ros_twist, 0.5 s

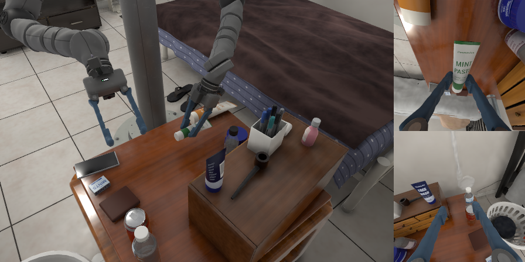R 695 -251 319, 84 5 -54, 6 -100 0, 68. L 556 -19 108, 11 -48 -87, 98 19 2, 33. Camera 1197 -306 812, -63 31 -71, 43 90 1

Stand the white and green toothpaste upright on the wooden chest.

right_twist: {linear: {x: 0.000, y: 0.000, z: 0.000}, angular: {x: 0.00, y: 0.00, z: 0.00}}
right_gripper: {position: 0.068}
left_twist: {linear: {x: 0.057, y: 0.011, z: 0.143}, angular: {x: 0.72, y: -0.66, z: -0.74}}
left_gripper: {position: 0.030}
